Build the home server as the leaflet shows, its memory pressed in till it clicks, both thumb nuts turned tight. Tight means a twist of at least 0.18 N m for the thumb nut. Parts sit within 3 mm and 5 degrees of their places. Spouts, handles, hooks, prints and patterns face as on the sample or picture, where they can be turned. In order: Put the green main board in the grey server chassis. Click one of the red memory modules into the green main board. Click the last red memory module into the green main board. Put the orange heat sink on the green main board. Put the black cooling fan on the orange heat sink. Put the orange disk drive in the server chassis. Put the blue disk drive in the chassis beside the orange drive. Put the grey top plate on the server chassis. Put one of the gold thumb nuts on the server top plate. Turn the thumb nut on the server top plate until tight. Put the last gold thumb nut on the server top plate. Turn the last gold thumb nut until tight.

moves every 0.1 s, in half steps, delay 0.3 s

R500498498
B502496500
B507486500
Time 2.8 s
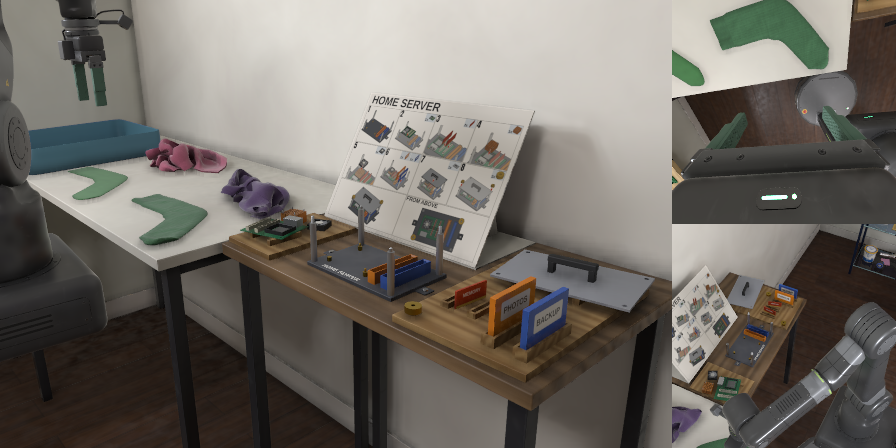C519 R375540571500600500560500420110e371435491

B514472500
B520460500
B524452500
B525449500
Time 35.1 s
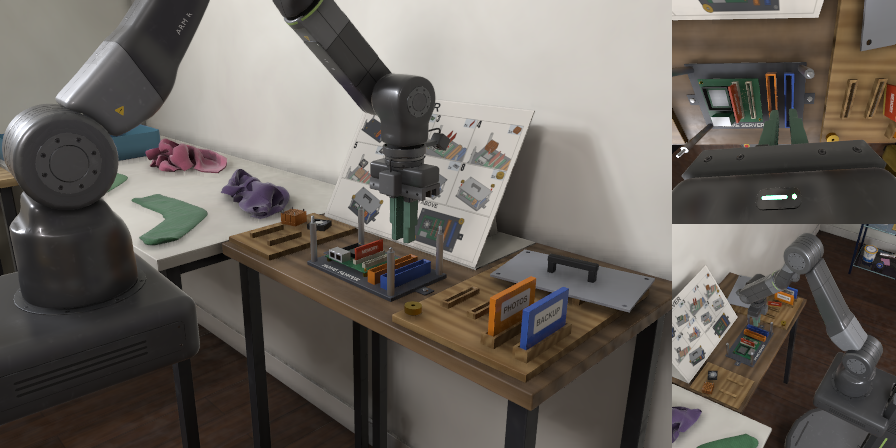C519 R531590491500600501573501431014e476458477

R563498420498486500500
R563500422500486500500
R561504423500486498500
R552512435498490498500
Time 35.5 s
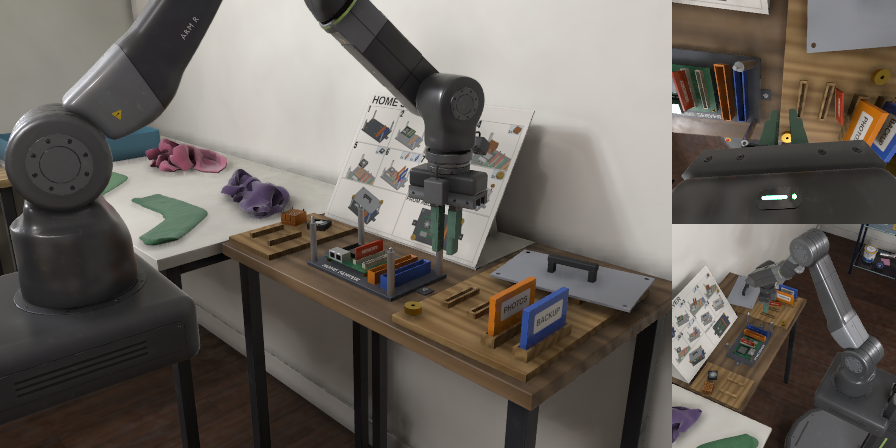C519 R545589474499600500580501440014e484461467

R541518450
R524524469500498500500
R509526485
R502516494
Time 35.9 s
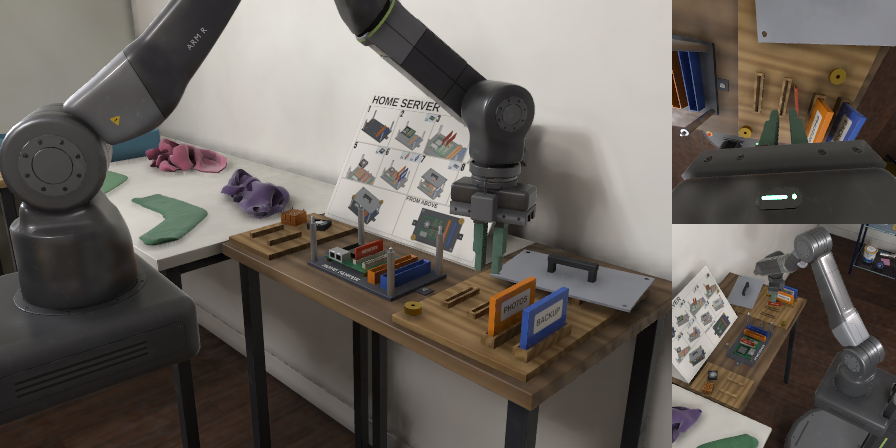C519 R557592460500600500584500446014e492467460

R498506500
hold
hold
hold
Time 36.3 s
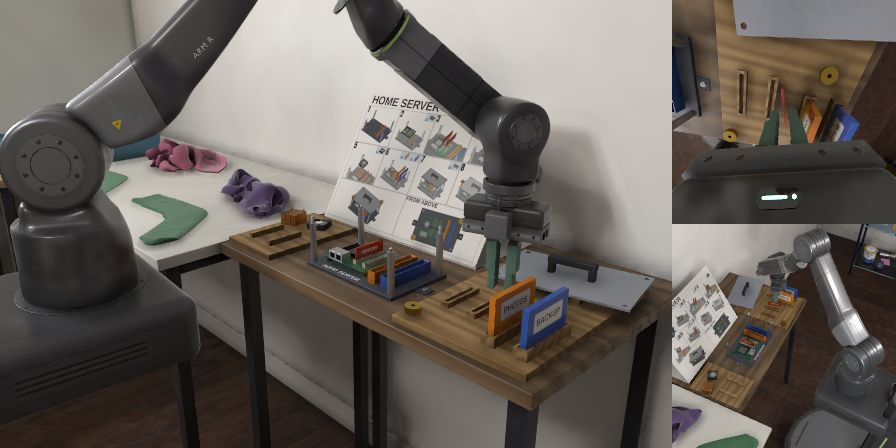C519 R559596457499600500585501447014e495470459

hold
hold
R496498502
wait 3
R498508502
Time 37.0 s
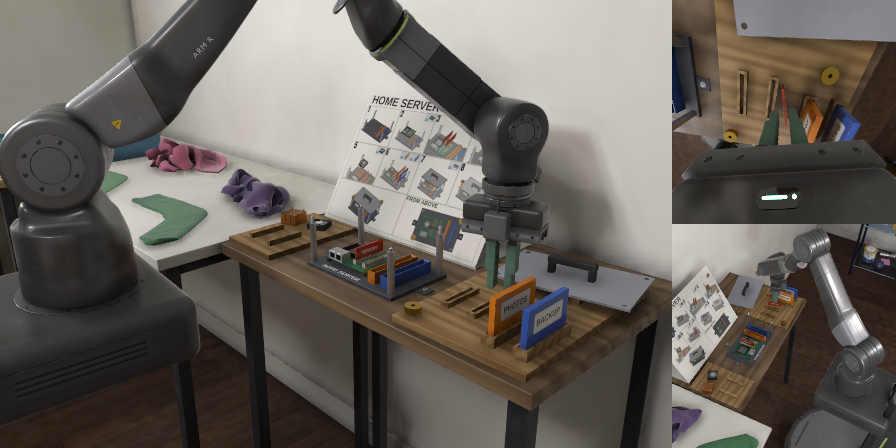C519 R559596458499600500584501447014e495470459

R500518502
R500526502
R498526500498500498500
R498520500
R498512500
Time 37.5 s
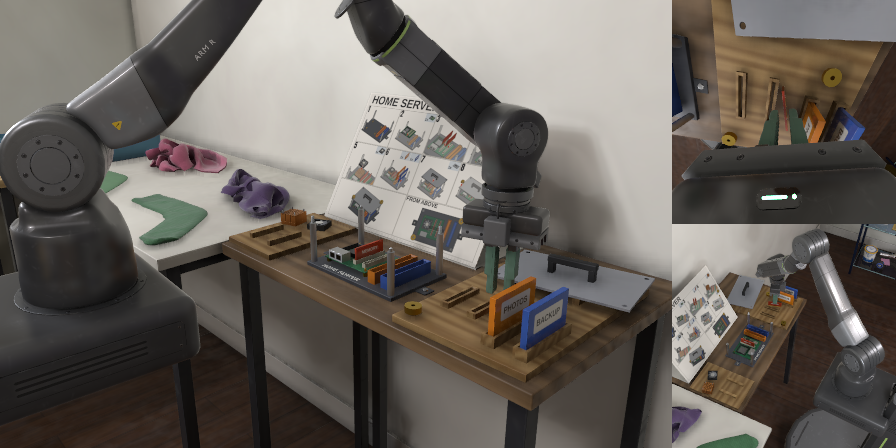C519 R559599458499600500584501447014e497472460

R498506500
hold
hold
R498498500500500500486
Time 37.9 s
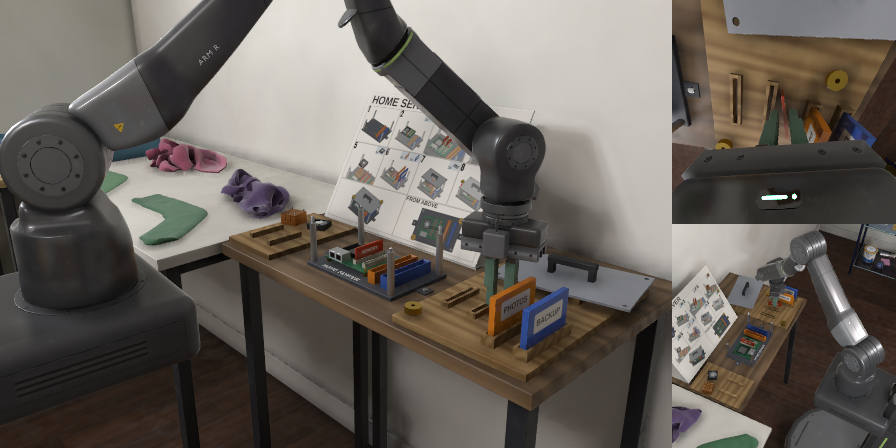C519 R559603458500600499585500447014e498474460

hold
hold
hold
hold
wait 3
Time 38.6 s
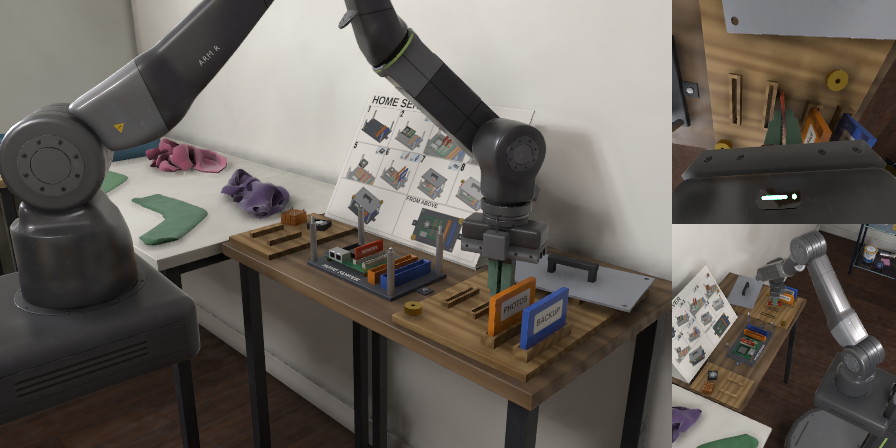C519 R559603458500600499585500447002e498474460

R496480502
R494464504
R485458513
R474462527500502500500
R461466548500506500500
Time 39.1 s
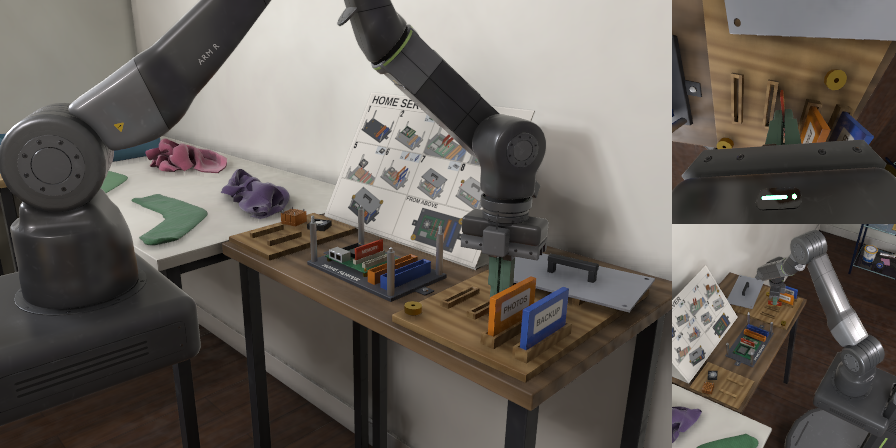C519 R559599458500600499585500447002e496472460

R446472565500510500500
R437480574500512500500
R435486576502514500500
R433490578502516500500
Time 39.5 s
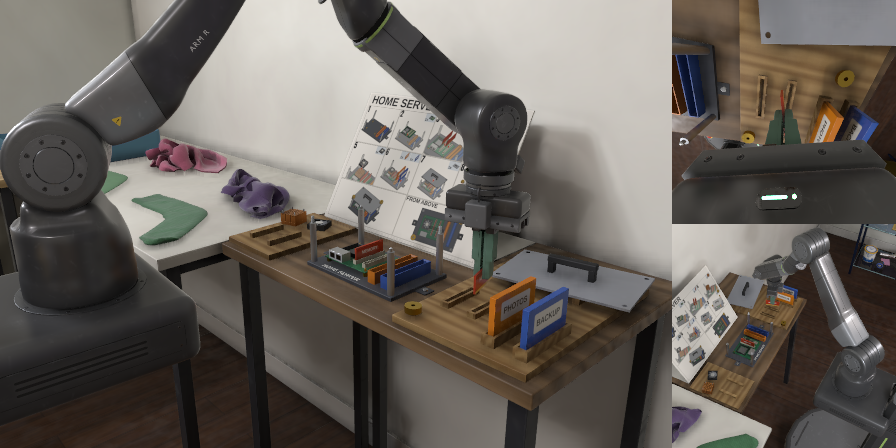C519 R551592468500600499582499443002e488465465

R433492578500516500500
R431496578500516502500
R433498578500516500500
R435502576500516500500
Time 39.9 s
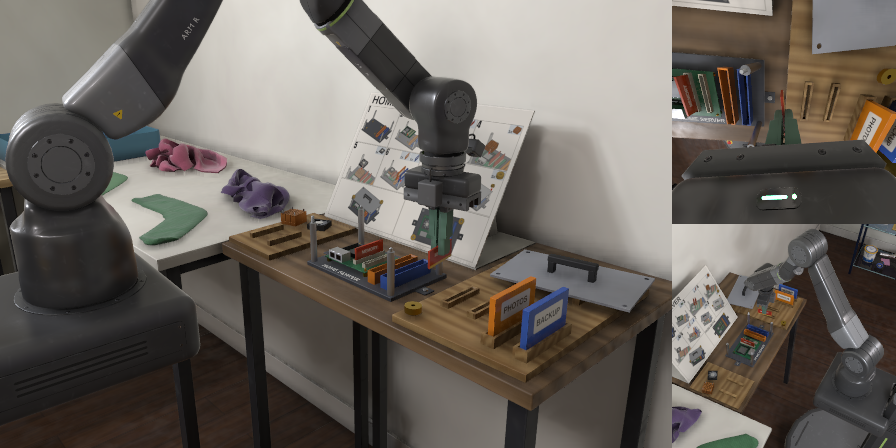C519 R537590485500600499575499434002e479459474

R438508572502514500500
R448516559502508500500
R461522544500504500500
R478526525
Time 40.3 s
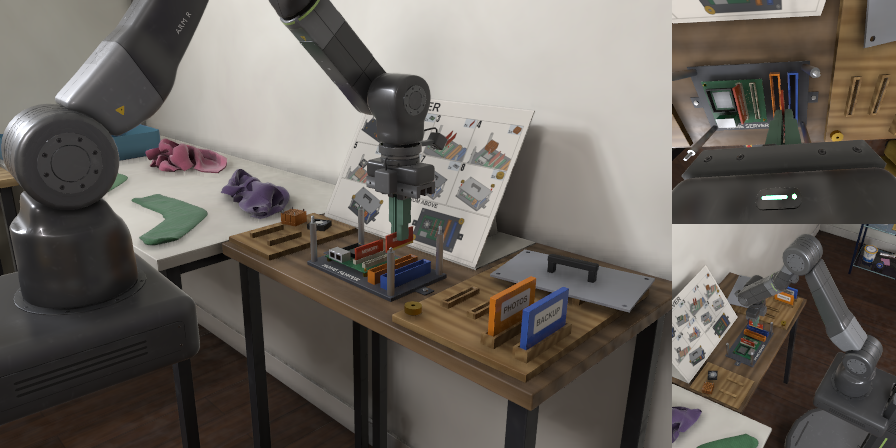C519 R523591501500600499567499425002e471458483

R489526509
R496516502
R498504500
hold
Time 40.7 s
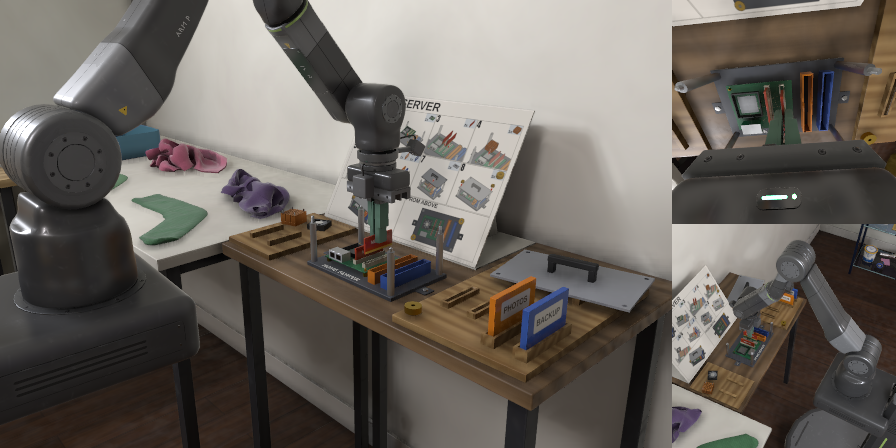C519 R517597508500600499565499424002e470460489

hold
hold
hold
R500500496
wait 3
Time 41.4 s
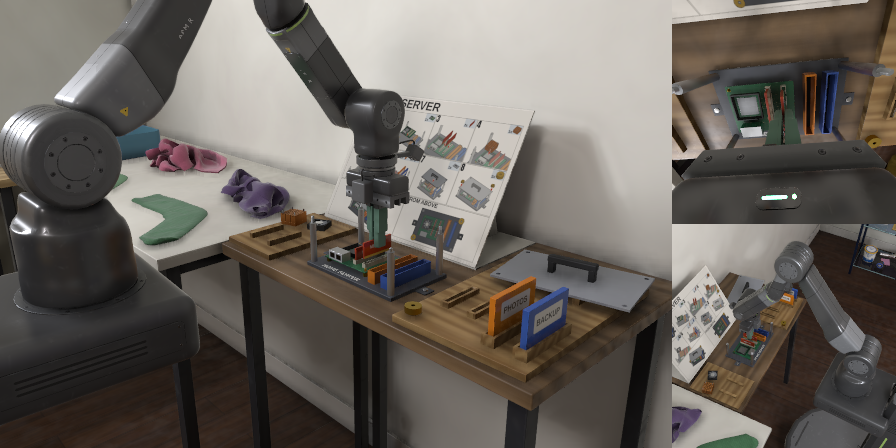C519 R517597508500600499565499424002e470461489

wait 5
R500502500502502500500
R502504500
R500506500
R498508500
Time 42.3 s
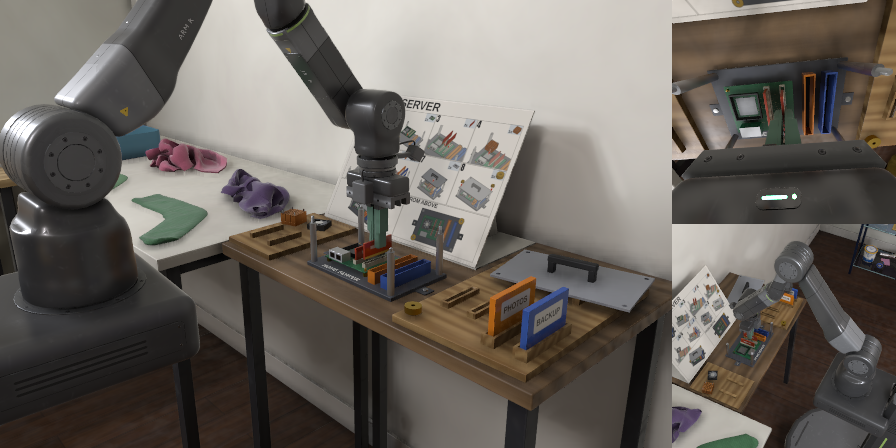C519 R517598508500600500565500424002e471461489

R498510498
R500512498
R500514498
R498520500
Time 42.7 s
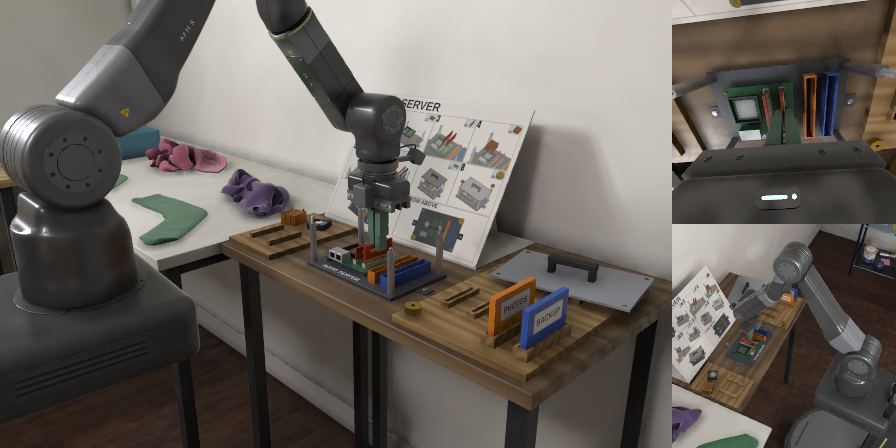C519 R517600508500600500565500424002e472462490

R498524500
R500528500
R500532498
R498532498
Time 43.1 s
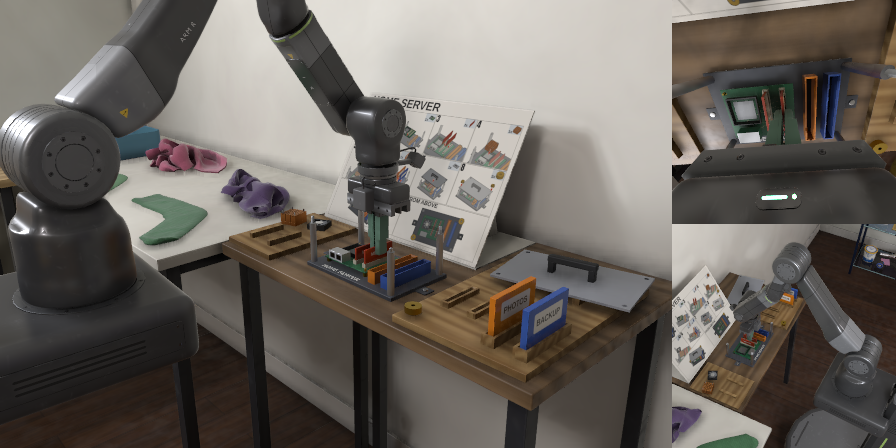C519 R517601508501600500565500424002e472463491

R498534498500500500500
hold
R498528498
R498522498
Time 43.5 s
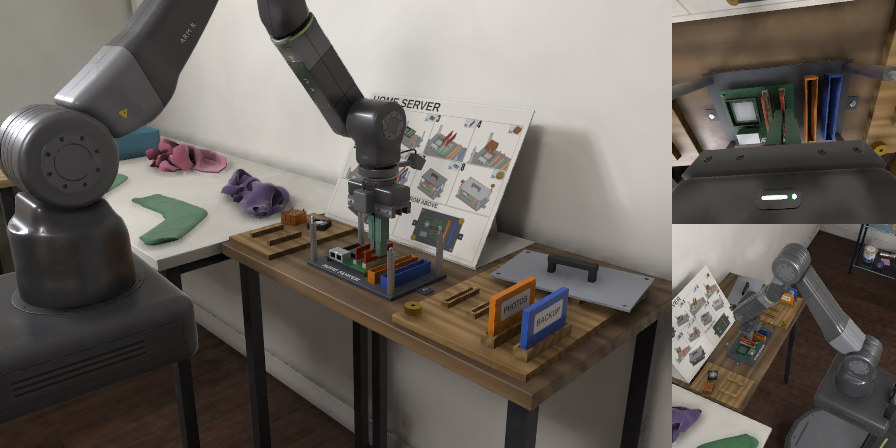C519 R518601508500600500565500424002e473464491

R498516498
R498512498
R498510498
hold
hold
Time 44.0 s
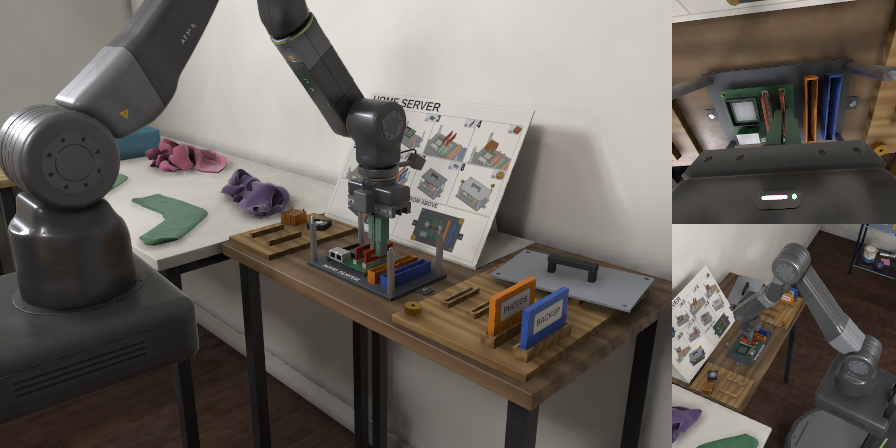C519 R518601508500600500565500424002e473464491

R498504498
R498500498500500500512
hold
hold
hold
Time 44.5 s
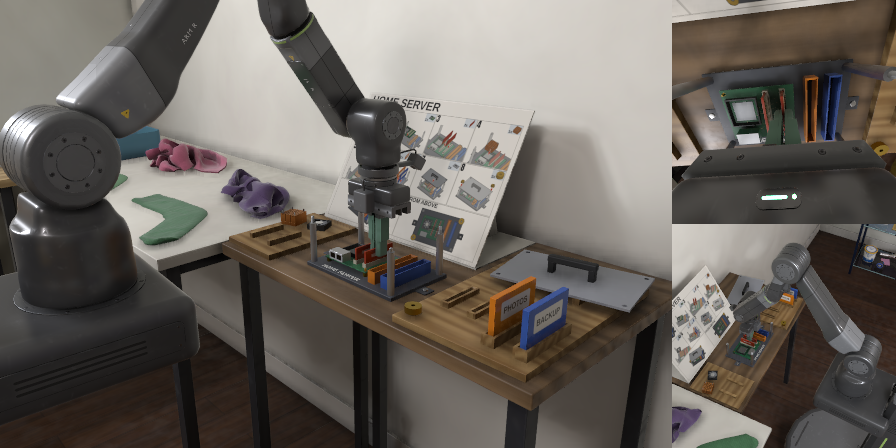C519 R518601508500600500565500424002e472463491

hold
hold
hold
hold
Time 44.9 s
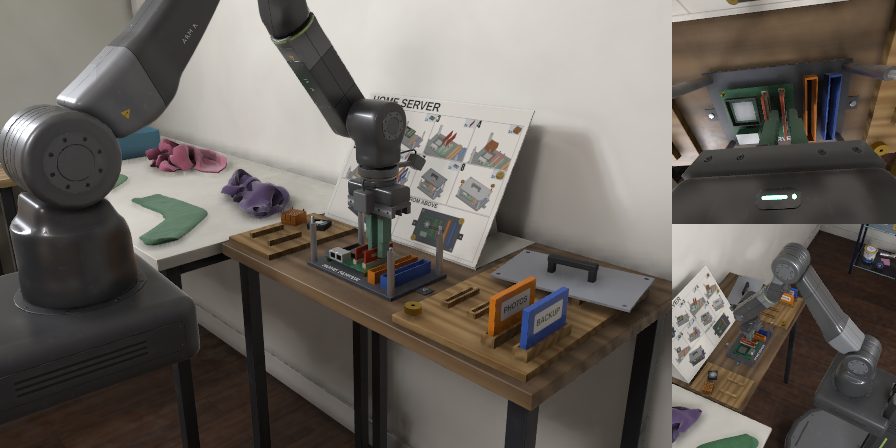C519 R517602508500600500565500424014e473463491

R498478500
R496458504500500500537
R487450515
R478454529500498500500
R467462548500494500500
R456468565500492500500
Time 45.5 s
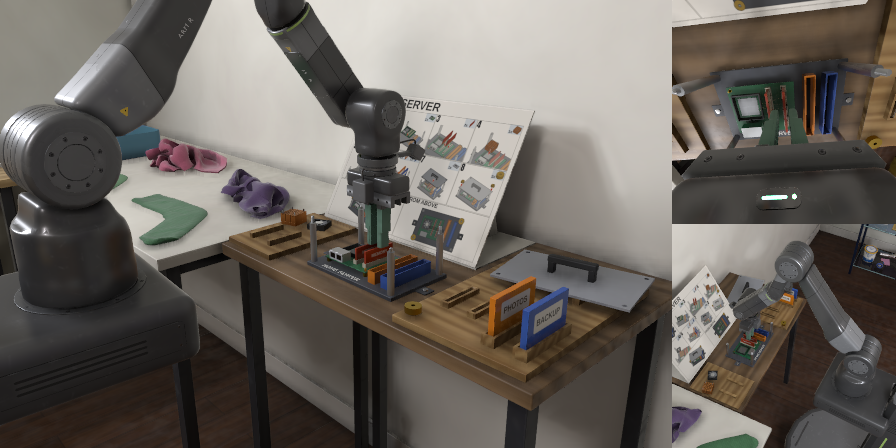C519 R516594509500600500565500424014e468459489

R447478577500490500500
R445486581500490500500
R445492581500488500500
R443496581502488502500
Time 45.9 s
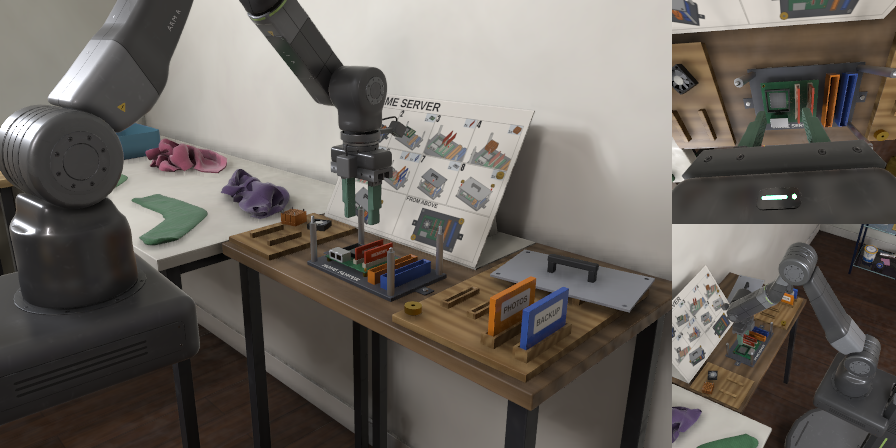C519 R507588523500600500569500428051e459456492

R443498581502488502500
R445502581500488500500
R445504581500488500500
R445506581502490500500
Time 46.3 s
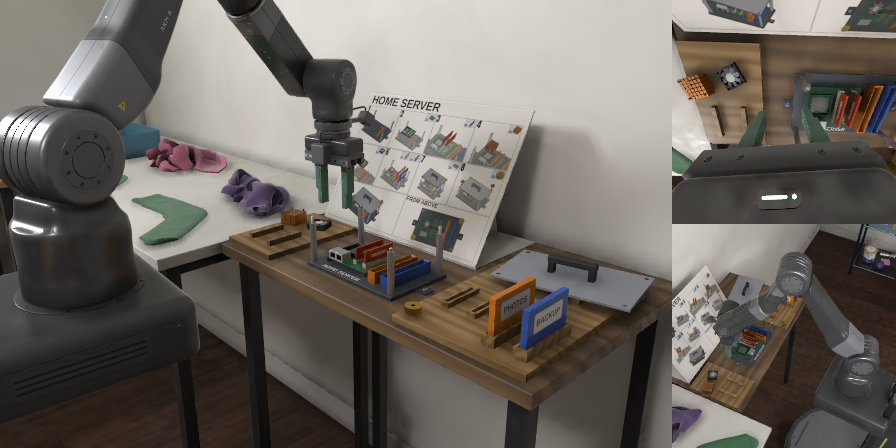C519 R495587541500600500575500434051e451457500

R445508579502490500500
R447512575500490500500
R456516563
R465520548502496502500
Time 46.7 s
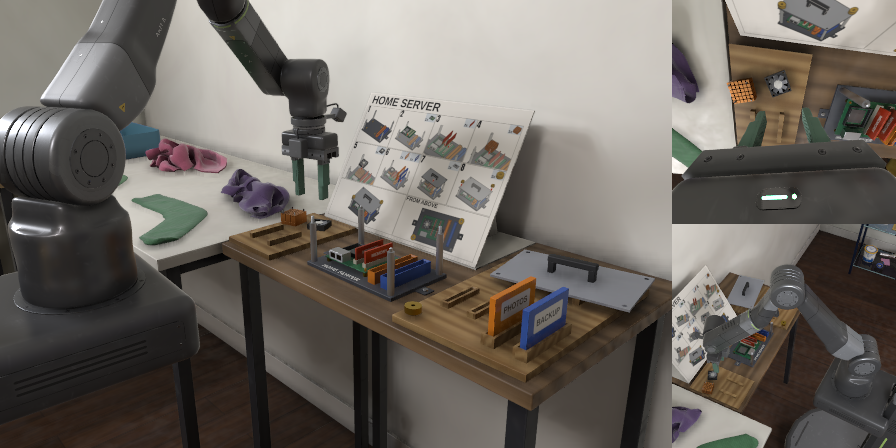C519 R483588559500600500580500440051e444461510

R478524529
R489524513502500500500
R496518504
hold
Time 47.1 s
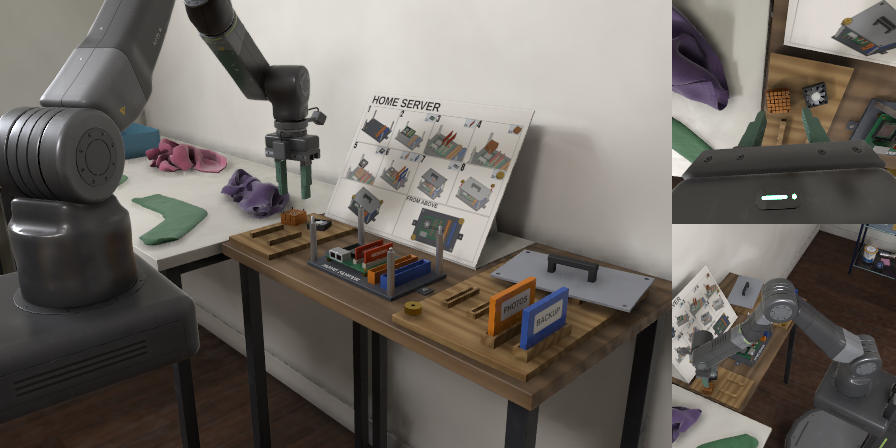C519 R475593570500600500583500444051e440467517

hold
R500498496
hold
hold
R500508496
